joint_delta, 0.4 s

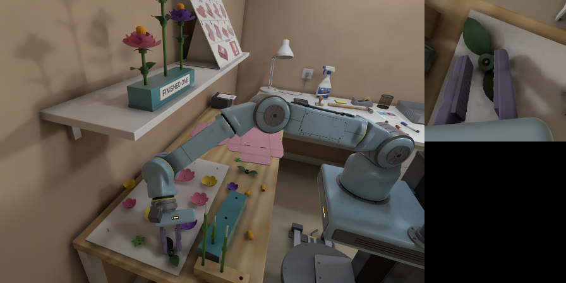R joints -22 71 16 55 13 75 48, 584 445 21, -38 60 -71, 85 53 -1, 23. Torso joints 481. Base. Camera 390 753 535, 25 -83 -50, -95 -32 6

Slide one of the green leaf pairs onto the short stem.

R500500502510506488499500
